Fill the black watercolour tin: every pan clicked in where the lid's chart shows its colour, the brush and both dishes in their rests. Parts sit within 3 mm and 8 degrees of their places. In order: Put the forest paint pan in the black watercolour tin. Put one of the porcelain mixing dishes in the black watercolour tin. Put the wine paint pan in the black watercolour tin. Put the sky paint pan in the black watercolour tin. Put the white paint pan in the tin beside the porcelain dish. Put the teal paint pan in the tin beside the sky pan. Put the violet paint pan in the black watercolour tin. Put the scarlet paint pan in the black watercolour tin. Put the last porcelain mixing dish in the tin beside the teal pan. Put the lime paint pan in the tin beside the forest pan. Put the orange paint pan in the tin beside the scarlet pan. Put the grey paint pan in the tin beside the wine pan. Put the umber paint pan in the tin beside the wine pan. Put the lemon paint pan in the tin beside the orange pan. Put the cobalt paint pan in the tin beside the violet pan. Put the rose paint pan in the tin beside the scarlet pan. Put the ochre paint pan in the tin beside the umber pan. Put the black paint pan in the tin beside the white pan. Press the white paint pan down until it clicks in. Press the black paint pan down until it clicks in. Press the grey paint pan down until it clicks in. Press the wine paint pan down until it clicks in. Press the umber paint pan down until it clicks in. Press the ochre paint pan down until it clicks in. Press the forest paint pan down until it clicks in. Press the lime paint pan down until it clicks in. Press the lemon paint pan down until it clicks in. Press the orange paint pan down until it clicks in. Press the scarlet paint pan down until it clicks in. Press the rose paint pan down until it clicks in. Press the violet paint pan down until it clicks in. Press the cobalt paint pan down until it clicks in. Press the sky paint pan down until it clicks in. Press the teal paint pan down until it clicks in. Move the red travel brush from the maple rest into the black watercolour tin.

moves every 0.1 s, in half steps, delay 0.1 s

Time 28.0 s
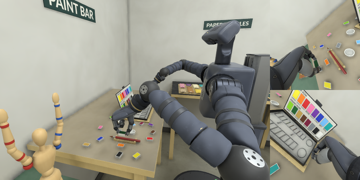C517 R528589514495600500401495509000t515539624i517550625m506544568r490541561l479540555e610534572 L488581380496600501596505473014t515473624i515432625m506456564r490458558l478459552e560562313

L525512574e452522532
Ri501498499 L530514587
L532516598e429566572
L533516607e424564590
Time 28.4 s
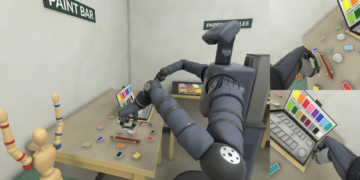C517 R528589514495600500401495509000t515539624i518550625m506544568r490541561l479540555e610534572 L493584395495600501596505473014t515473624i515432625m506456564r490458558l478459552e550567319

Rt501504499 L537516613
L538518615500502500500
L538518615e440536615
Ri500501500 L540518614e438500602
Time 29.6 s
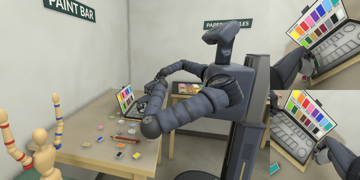C517 R528590515495600500401495509000t515537624i518548625m506544568r490541561l479540555e610534572 L513596458495600501596505472014t515473624i515432625m506456564r490458558l478459552e517575376

hold
hold
L498510501
Ri500502500 L499520503500498500500
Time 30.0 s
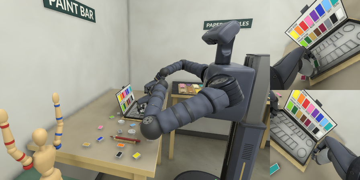C517 R528589514495600500401495509000t515537624i518548625m506544568r490541561l479540555e610534571 L513597458495600502596505472014t515473624i515432625m506456564r490458558l478459552e518575376

Ri500502500 L501522502
Ri500502500 L501516502
Ri500502500 L500508500
Rt500504499i500502500
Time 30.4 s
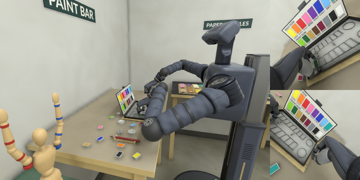C517 R528589514495600500401495509000t515537624i518548625m506544568r490541561l479540555e610534572 L513601458495600502596505473014t514473624i515432625m506456564r490458558l478459552e519577376

Ri500502500
Ri500502500
Ri500502500 Lt501494499i501505499
R501500506i500502500 L500504500t500498500i500502500
R504500514i500502500 L500502500t500501500i500499500
R510500536i500502500 Lt500502500i500498500
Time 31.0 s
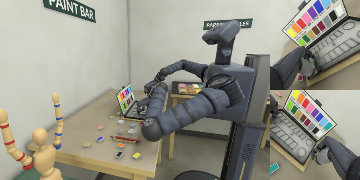C517 R528589515495600500401495509000t515537624i519548625m506544568r490541561l479540555e611534572 L513601458495600502596505473015t514473624i515432625m506456564r490458558l478459552e519577376

R516498560i500502500 L499500498t500504500i500497500
R526498583i500502500 L501488497t500505500i500496500
R530500597i500502500 L497474492500502500500t500514500i500490500m500501504r500500503l500501503
R529500595i500502500 L491466475501510502500t501511500i500492500m500500506r500500504
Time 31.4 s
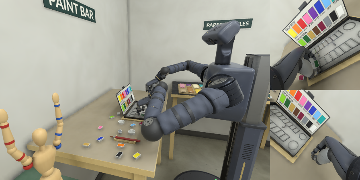C517 R532589530495600500401495509000t515537624i519548625m506544568r490541561l479540555e623536574 L513599458496600501596505473021t514478624i515427625m506456565r490458558l478459552e518577376

R527498585i500502500 L482468452500520500500t501507500m500500506r500501503
R519498561i500502500 L472480428500528500500m500500505r500500502l500500502e516468389
R512498538t500503498i500502500 L465492409500534500500m500500504r500500502e536462357
R504498518i500502500 L461500399500538500500i500499500r500500502l500500502
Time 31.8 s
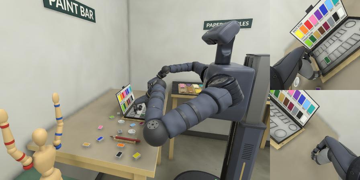C517 R537589547495600500401495509000t515537624i519548625m506544568r490541561l479540555e639539574 L508594446495600502590505457034t515487624i515421625m506456572r490459562l478460556e519572361

L462502397500540500500r500500502
Rt500504499 L463504398502540499500r500500502l501500502
L463506406502538499500r500500502
L469508423500532500500
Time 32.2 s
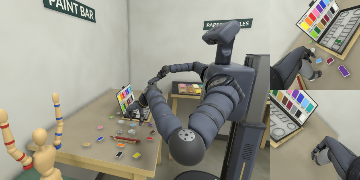C517 R538589548495600500401495509000t514537623i519548625m506544568r490541561l479540555e640539574 L500594423497600503573505432034t515487624i515420625m506456574r490459564l478460558e535561330

L477512444501522502500r500501501l500501501
L487516468500512500500r500501501
L494514487500506500500
hold
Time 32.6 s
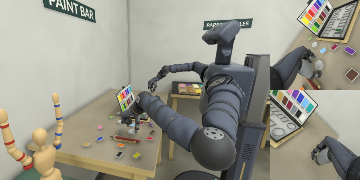C517 R538589548495600500401495509000t514537623i519548625m506544568r490541561l479540555e640539574 L496597413497600504562505422034t515487624i515420625m506456574r490460566l478461559e546554319

hold
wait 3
R503500501
hold
hold
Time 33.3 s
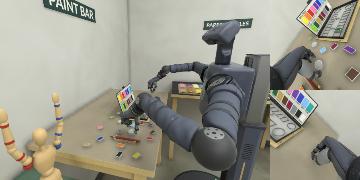C517 R538589548495600500401495509000t514537623i519548625m506544568r490541561l479540555e640539574 L496598413497600504562505422034t515487624i515420625m506456574r490460566l478461559e546554318

hold
L500510500t500495500i500505500
L500520500
L500520500t500495500i500505500
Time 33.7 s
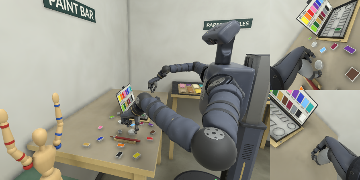C517 R538589548495600500401495509000t514537623i519548625m506544568r490541561l479540555e641539574 L496598413497600504562505422033t515486624i515421625m506456574r490460566l478461559e546554318

L500516500t500496500i500504500
Lt500496500i500504500
Lt500496500i500504500
Lt500496500i500504500
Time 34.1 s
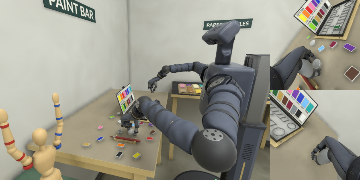C517 R538589548495600500401495509000t514537623i519548625m506544568r490541561l479540555e641539574 L496602413497600504562505422024t515481624i515427625m506456574r490460566l478461559e546555319

Lt500496500i500504500
Lt499500500i500499500
L500494500t500496499i500503499m500500499r500500499
L499486503t500493499i501507499m500500497r500500497l501500497
L503472512500498500500
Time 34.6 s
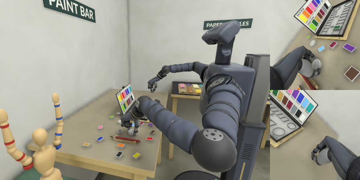C517 R538589548495600500401495509000t514537623i519548625m506544568r490541561l479540555e641539574 L496601413497600504562505422021t515478624i515429625m506456573r490460565l478461559e546555319

Ri500502500 L509462525m500500497r500500497
L518468552500498500500t500493499i500507499m500500497r500500497l501499498
L527480577500496500500m500500497l501499498e443530556
L532492598t501492499m500500497r500500497l500500498e433540577
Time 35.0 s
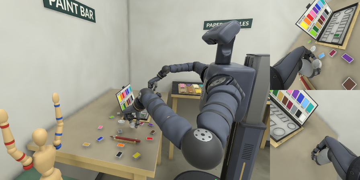C517 R538589548495600500401495509000t514537623i519548625m506544568r490541561l479540555e641539574 L499594421497600504563506423020t515478625i515430625m507456569r490460561l479460555e542557323

L535496610500496500500m500500497l500500498e427544599
L537500613500494500500
L537500613m500500498r500499498l500499499
L536500612500496500500
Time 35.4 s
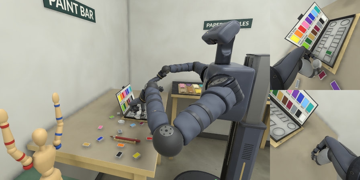C517 R538589548495600500401495509000t514537623i519548625m506544568r490541561l479540555e641539574 L507594445497600504566505425020t515477625i515430625m507456566r490460559l479460553e526566343

L538500611500494500500
L539500612r499498499l500499499
L537498613501496502500e480504630
L537498613501496502500e489498627
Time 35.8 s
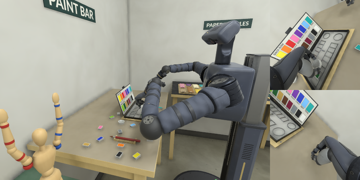C517 R538589548495600500401495509000t514537623i519548625m506544568r490541561l479540555e641539574 L515594470497600504568505427020t515477625i515430625m507456565r490458557l478459552e517572372

L538500611500496500500e502498624
L537504609500496500500e513498619
L536506603501496502500e520496608
L529510585501496502500
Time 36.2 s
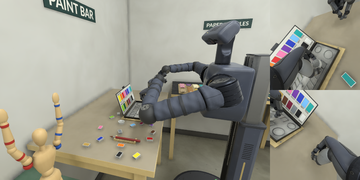C517 R538589548495600500401495509000t514537623i519548625m506544568r490541561l479540555e641539574 L523594495496600503571505430020t516477625i515430625m507456565r490457557l478459552e517572400

L521512560
L511512533502498499500t499493498
L503510512
L501506502
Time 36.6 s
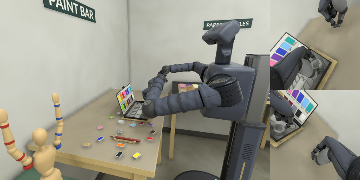C517 R538589548495600500401495509000t514537623i519548625m506544568r490541561l479540555e641539574 L526597507496600503573505431020t515477624i515430625m507456565r490457557l478459552e521572414

hold
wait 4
L500500500
Lt501493499
hold
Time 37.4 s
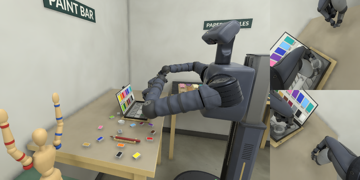C517 R538589548495600500401495509000t514537623i519548625m506544568r490541561l479540555e641539574 L526597507496600504573505431020t514477624i515430625m507456565r490457557l478459552e521572414

hold
L502508499
L502518499
L500518500
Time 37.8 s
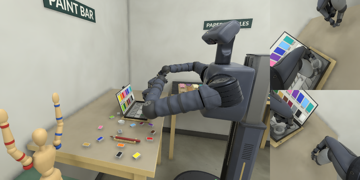C517 R538589548495600500401495509000t514537623i519548625m506544568r490541561l479540555e641539574 L527599507496600503572505431020t515478624i515430625m507456565r490457557l478459552e521573414

L500512500
L500508500
hold
hold
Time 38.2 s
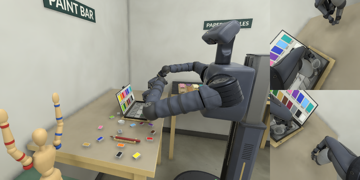C517 R538589548495600500401495509000t514537623i519548625m506544568r490541561l479540555e641539574 L527601507496600504573505431020t515477624i515430625m507456565r490457557l478459552e522574413

hold
L499502498t501497499i501504499
L499500498t500499500i500500501
Lt500501500i500498500
L500498500t500503500i500497500
L499486498500502500500t500504500i500496499
L497474492500506500500t500504500
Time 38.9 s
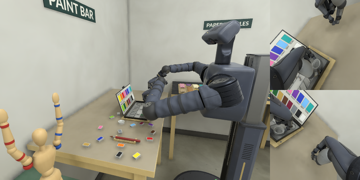C517 R538589548495600500401495509000t514537623i519548625m506544568r490541561l479540555e641539574 L527600507496600503572505431023t515480624i515427626m507456565r490457557l478459552e522574413

L495468473500516500500t500502500i500497500m500501504r500502503l501502502
L490470450500528500500m500500506r500502504l500502503
L481480424500542500500m500500506r501503504e470490399
L476492404500554500500m500500505r500500505l500499504e474494368
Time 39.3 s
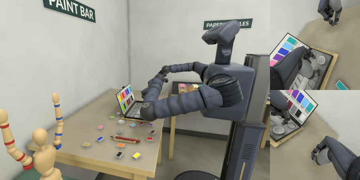C517 R538589548495600500401495509000t514537623i519548625m506544568r490541561l479540555e641539574 L525594499497600504560505420027t515482624i515424625m507456570r490460560l478460554e518572406

L474498394500562500500r500500504l500499503e486494356
L474502389499564498500r500499503
L474500389499564498500m500500501r500500502l500500501
L475500391501564497500
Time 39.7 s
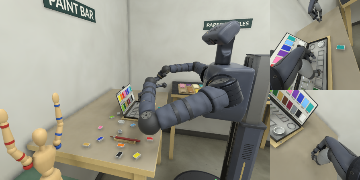C517 R538589548495600500401495509000t514537623i519548625m506544568r490541561l479540555e641539574 L519594475498600505518505402027t515483624i515424625m507457573r490460565l478460558e515570377

L475500391501564497500
L475500391499564498500l501501501
L474504394499562498500
L475508400499560498500
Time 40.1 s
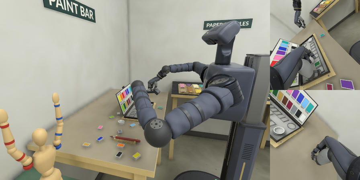C517 R538589548495600500401495509000t514537623i519548625m506544568r490541561l479540555e641539574 L514593451501600505470505405027t515483624i515424625m507457574r490460566l478460559e520567354

L479514417499550498500l500501501
L484518440499536498500
L492518465499520498500
L498514485497508499500
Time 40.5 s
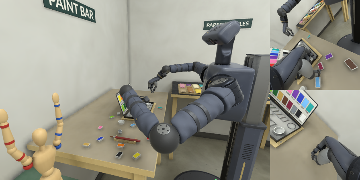C517 R538589548495600500401495509000t514537623i519548625m506544568r490541561l479540555e641539574 L510597435503600505441506419027t515483624i515424625m507457574r490460566l478461560e524566347

L500508496
L498502501500502500500
L498500501
L500500500
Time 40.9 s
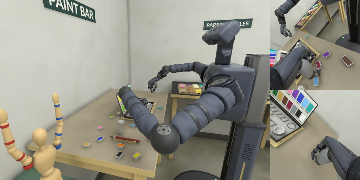C517 R538589548495600500401495509000t514537623i519548625m506544568r490541561l479540555e641539574 L510598434503600504439505421027t515483624i515424625m507457574r490460566l478461560e524567346

hold
hold
L499508498500498500500t500496500i500505500
L498518497t500495500
L501520497i500506500
